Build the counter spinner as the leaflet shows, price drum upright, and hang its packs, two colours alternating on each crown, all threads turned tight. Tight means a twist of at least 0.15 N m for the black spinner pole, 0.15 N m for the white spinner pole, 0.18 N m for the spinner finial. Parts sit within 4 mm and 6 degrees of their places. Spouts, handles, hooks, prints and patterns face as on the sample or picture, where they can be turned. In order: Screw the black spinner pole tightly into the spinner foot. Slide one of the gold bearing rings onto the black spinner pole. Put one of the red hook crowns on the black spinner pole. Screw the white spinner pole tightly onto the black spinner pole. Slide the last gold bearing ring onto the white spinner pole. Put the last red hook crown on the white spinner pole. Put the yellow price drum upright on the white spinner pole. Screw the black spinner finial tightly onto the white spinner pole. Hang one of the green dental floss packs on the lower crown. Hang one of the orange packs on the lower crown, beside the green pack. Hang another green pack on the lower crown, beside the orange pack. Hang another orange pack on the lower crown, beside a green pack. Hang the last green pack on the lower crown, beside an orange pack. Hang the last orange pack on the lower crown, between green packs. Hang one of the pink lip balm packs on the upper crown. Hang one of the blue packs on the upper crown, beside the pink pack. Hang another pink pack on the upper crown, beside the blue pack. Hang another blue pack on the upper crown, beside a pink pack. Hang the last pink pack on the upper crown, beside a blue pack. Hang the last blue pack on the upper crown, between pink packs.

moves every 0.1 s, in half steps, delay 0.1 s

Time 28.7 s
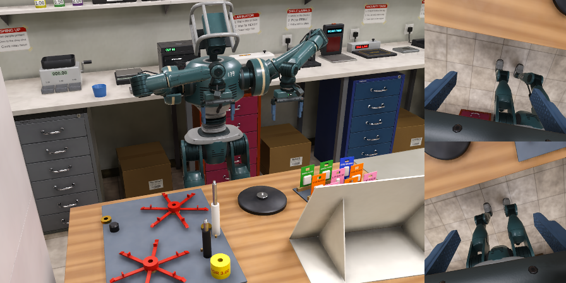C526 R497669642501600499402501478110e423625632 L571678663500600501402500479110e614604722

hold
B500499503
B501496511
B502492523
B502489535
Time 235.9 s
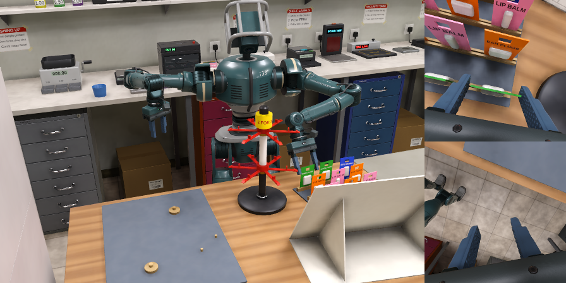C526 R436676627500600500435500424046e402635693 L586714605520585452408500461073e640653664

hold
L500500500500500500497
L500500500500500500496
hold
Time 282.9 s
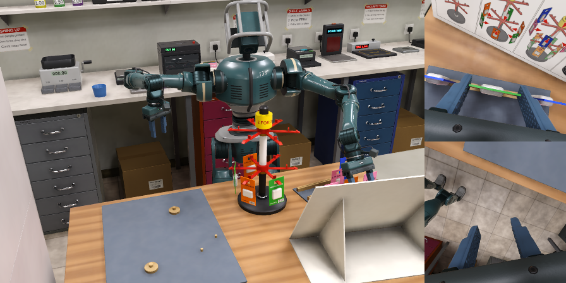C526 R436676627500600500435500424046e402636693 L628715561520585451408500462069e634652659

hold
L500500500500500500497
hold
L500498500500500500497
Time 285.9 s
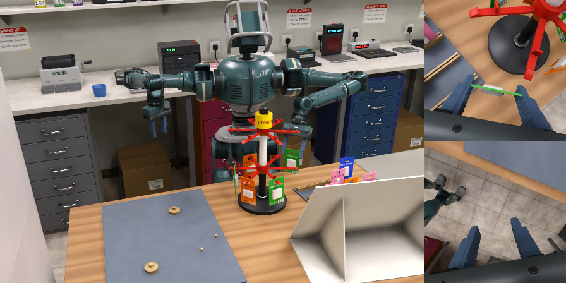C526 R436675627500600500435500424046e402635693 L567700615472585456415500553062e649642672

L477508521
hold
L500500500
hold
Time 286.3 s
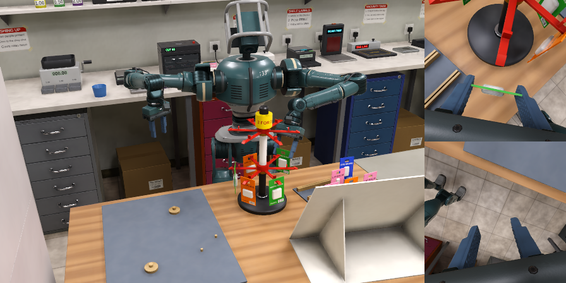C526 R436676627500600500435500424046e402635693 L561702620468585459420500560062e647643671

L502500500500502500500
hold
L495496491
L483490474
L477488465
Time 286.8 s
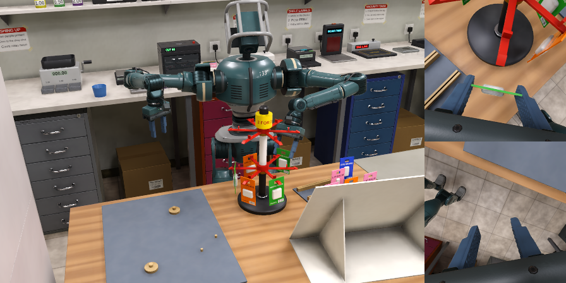C526 R436675627500600500435500424046e402635693 L562702620468585459421500561062e647643671

L475492464
L476496468
L477500473
L481504477
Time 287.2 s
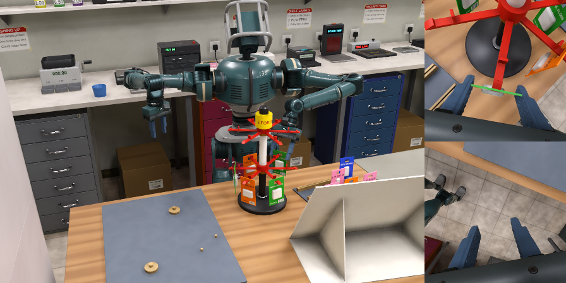C526 R436676627500600500435500424046e402635693 L556700612468585459421500561062e641642665

L484512486500496500500
L486514496500490500500
L486510502500486500500
L483504506498482500500
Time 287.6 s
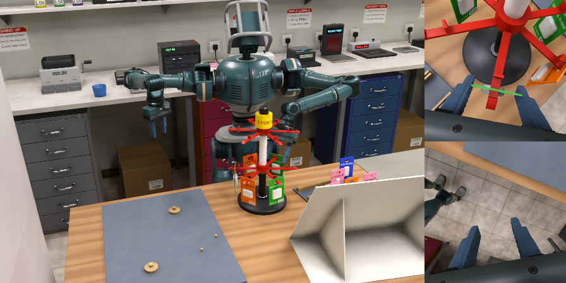C526 R436676626500600500435500424046e402635693 L553702609469585458419499558062e637643661

L481502507498476500500
L476500511500470502500
L472500510500466502500
L470500510498464500500
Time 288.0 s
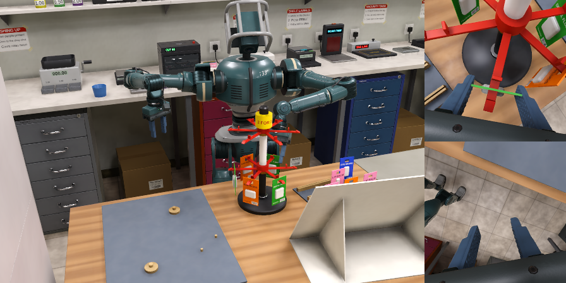C526 R436676627500600500435500424046e402635693 L548703611477585453410499543062e632644658

L466500510498462500500e444492470
L467500508500462500500
L467500504500464500500
L467498502500464502500
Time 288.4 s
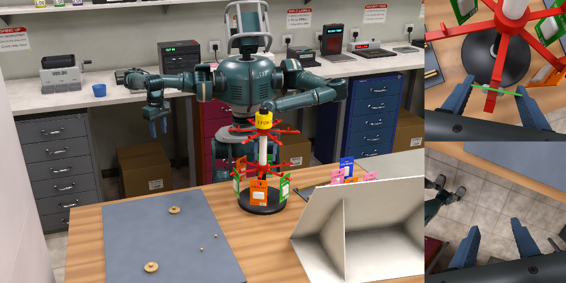C526 R436676627500600500435500424046e402636692 L542703613491585448401500517062e620643651

L468496500500464502500
L468494498500464500500
L468494496500464500500
L468496496500464500500
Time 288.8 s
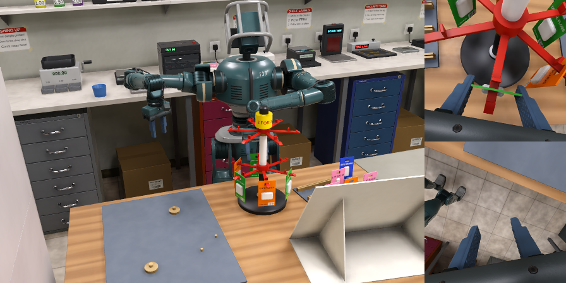C526 R436675627500600500435500424046e402636692 L535702613505585448400500490062e606643647

L469498494500464500500
L473500492498468502500
L479500493498476502500
L488500496500486500500
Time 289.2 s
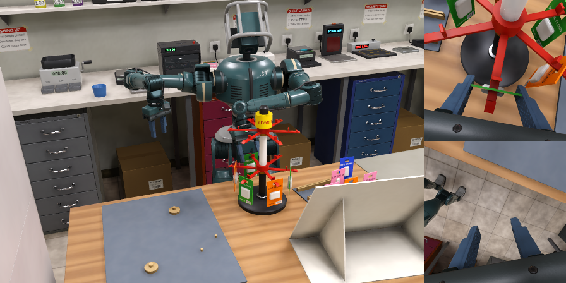C526 R436676627500600500435500424046e402636692 L528702611518585451406500465062e592644646

L496500497500494500500
hold
L500500500
hold
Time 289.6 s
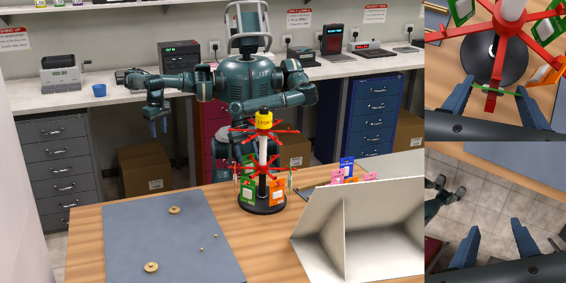C526 R436676627500600500435500424046e402636692 L527702611521585452409499458062e589645646

hold
L504500503
L505502507500502500517
L505502505
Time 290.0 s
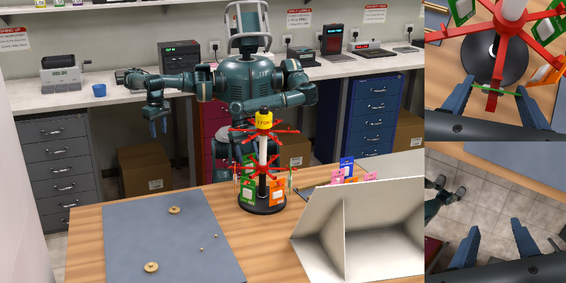C526 R436676627500600500435500424046e402636692 L527702611521585452409499459062e589645646

hold
hold
L497498504
L489492523
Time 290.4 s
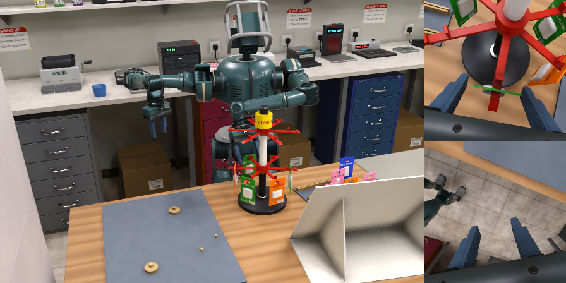C526 R436676627500600500435500424046e402636692 L528702612521585452409499459079e590645646

L482486544
L488484561
L505486569
L539492568e532468502
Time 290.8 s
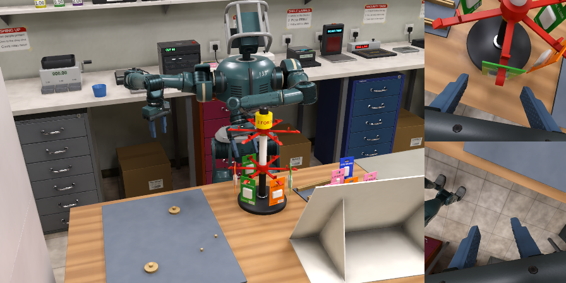C526 R436676627500600500435500424046e402636692 L525699622521585452409499459079e588643646

L571498558e558456506
L593502531e581466511
L600504504502500500497
L605502488
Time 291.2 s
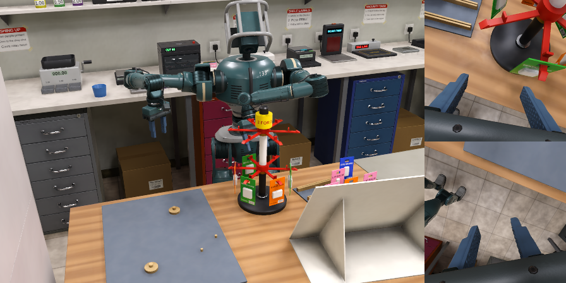C526 R436676627500600500435500424046e402636693 L541699631520585452409499460079e599637647

L605502482
L604502480500500498500
L602502478
L596502465
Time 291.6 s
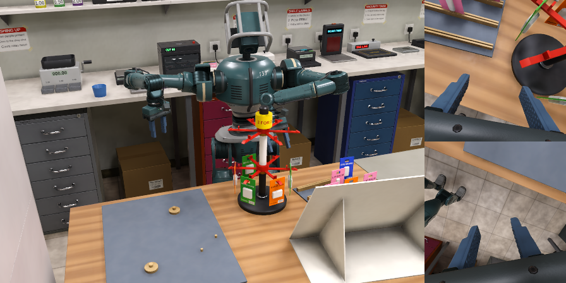C526 R436675627500600500435500424046e402636693 L563699627520585452408499460076e622635653

L590502448
L583500437
L580500430500502500497
L578502428
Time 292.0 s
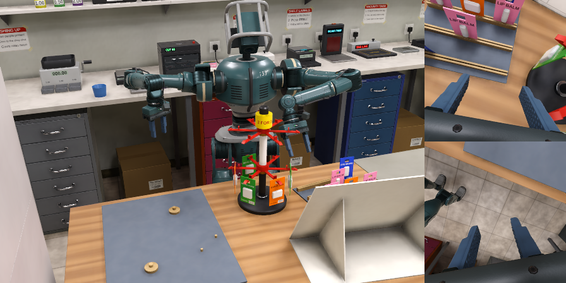C526 R436676627500600500435500424046e402636693 L582700616520585452408499460075e639636664

L576502430
L576500430500500498500
L576502430
L576502428
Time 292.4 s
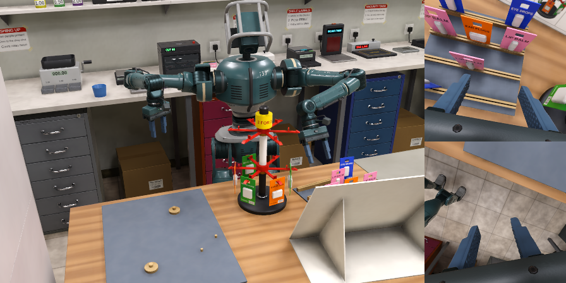C526 R436676627500600500435500424046e402636693 L598700600520585452408500461073e646638670

L576502430
L574502431
L569504435500502500500
L553510449
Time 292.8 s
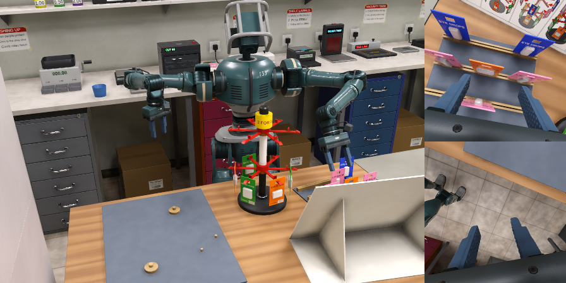C526 R436676627500600500435500424046e402636693 L615701585520585452408500461073e647640671

L537514465
L519510482
hold
hold
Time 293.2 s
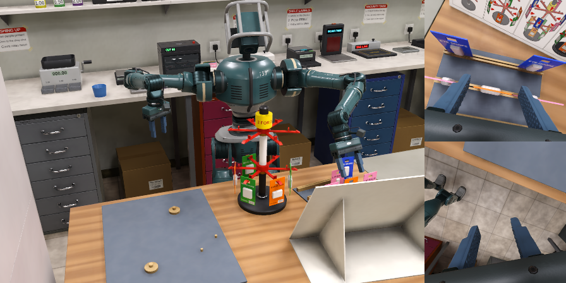C526 R436676626500600500435500424046e402636693 L622703578520585452408500462073e646642670

hold
hold
L500518500e497502495
L500534500e497506495
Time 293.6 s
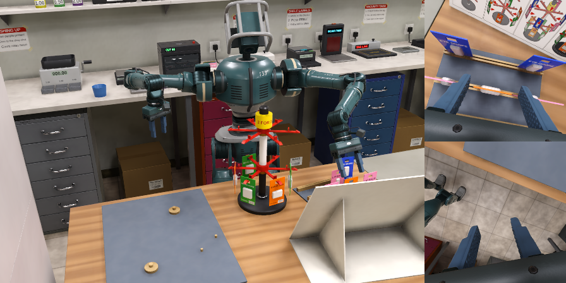C526 R436676627500600500435500424046e402636693 L621703578520585452408500462073e646642670

L500544500
L500544500
L498536500
L498524500
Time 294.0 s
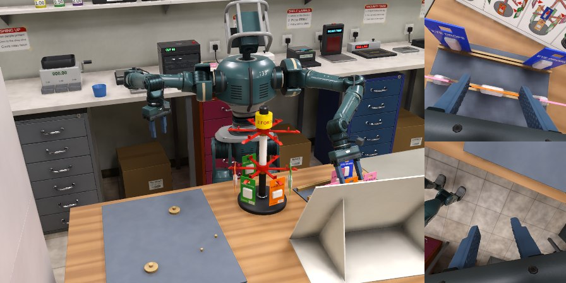C526 R436676627500600500435500424046e402636692 L621713579520585452408500462073e645645668

hold
L500504500
hold
L500500500500500500497
L500500500500500500496
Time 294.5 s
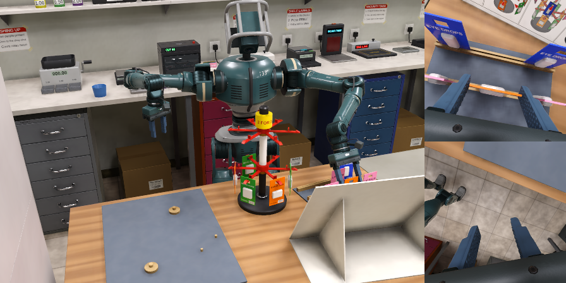C526 R436676627500600500435500424046e402636693 L621715579520585452408500462073e645646668

hold
L500500500500500500497
hold
L500500500500500500497
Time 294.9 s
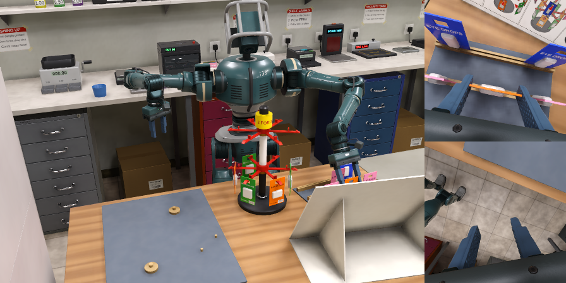C526 R436676627500600500435500424046e402636693 L621715579520585452408500462066e645646668

hold
L500500500500500500497
hold
hold
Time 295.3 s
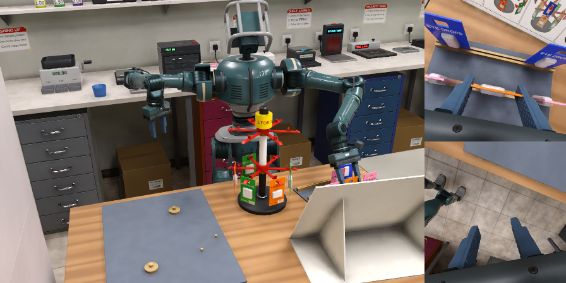C526 R436676627500600500435500424046e402636693 L621715579520585452408500462062e645646668

L500500500500500500496
L500500500500500500509
hold
hold
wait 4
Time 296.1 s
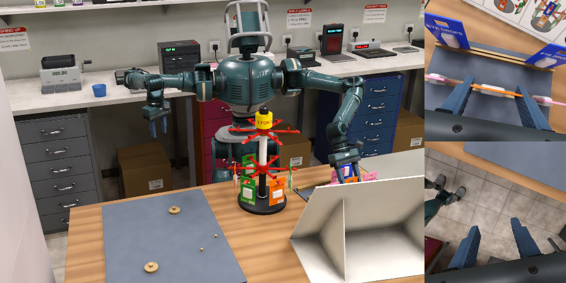C526 R436676627500600500435500424046e402636693 L621715579520585452408500462062e645646668

hold
L500476500
L500450500
L493434505500502500500
L484432512500508500500
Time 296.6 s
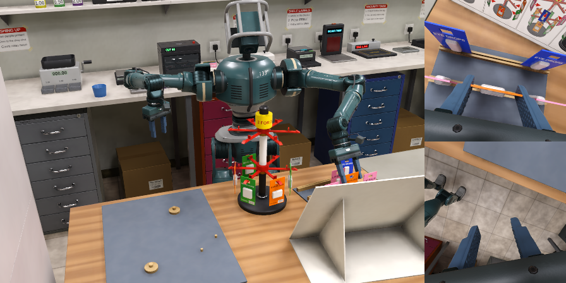C526 R436676627500600500435500424046e402636692 L621708579520585452408500462062e645644669

L465430523500518500500
L445428535502526500500
L434430543502532500500
L427438547500534500500
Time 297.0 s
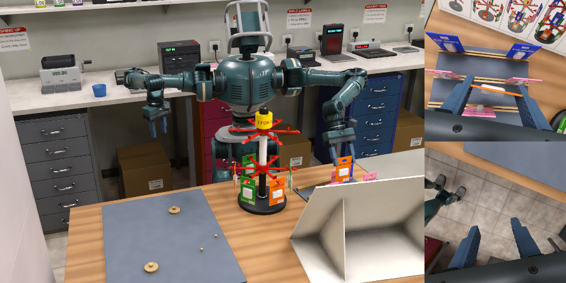C526 R436676627500600500435500424046e402636693 L614695583514585450404500473062e648638672

L425458548500536500500
L425480548502536500500e505484511
L425504550502536500500
L423524550500536500500
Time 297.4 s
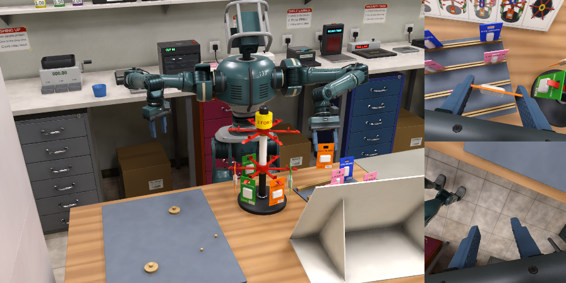C526 R436676627500600500435500424046e402636692 L596685595499585448400500502062e650634676

L423536550500538500500
L425540550502538500500
L425540550502536502500
L424542552500536502500
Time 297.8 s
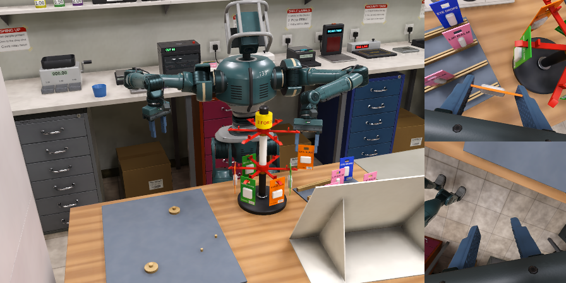C526 R436675627500600500435500424046e402636693 L582691605486585450404500526062e650636675

L424540552500536500500
L429538549500534500500
L442532539500528500500e483508479
L457524531500522500500e484502484
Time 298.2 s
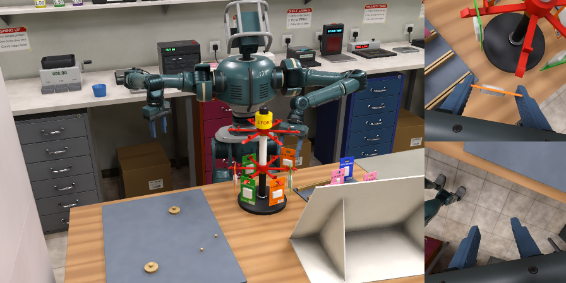C526 R436676627500600500435500424046e402636693 L564700617472585456415500553062e648640672

L477512517
L493504505502504500500
hold
hold
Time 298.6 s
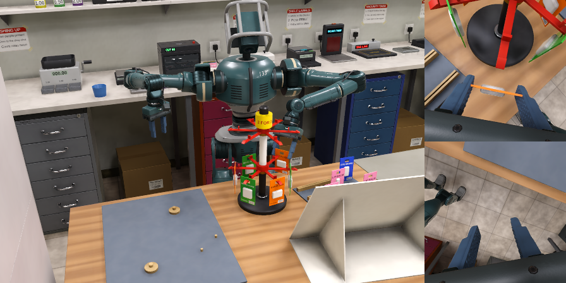C526 R436676627500600500435500424046e402636692 L560703620469585458419499559062e646640669

L492494487
L482492471
L478494467
L480498471
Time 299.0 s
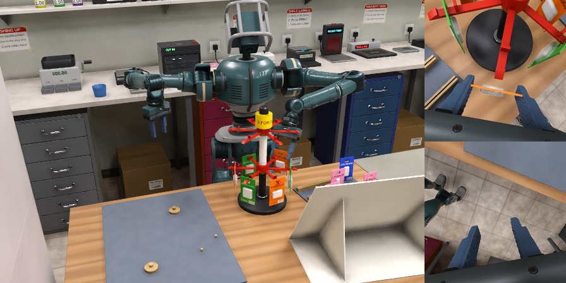C526 R436676627500600500435500424046e402636693 L558702616469585458419499559062e643640667

L481498475
L481500477
L483502477
L487504480
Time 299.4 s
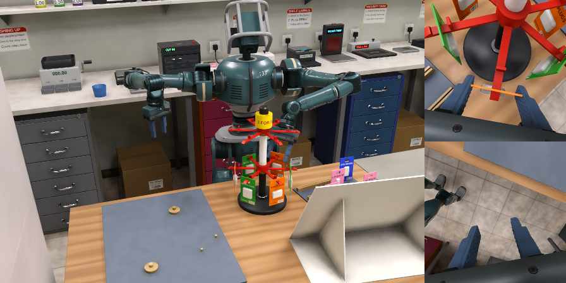C526 R436675627500600500435500424046e402636693 L554702611469585458419499559062e639640663

L493502489
hold
L500500500
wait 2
L500506500
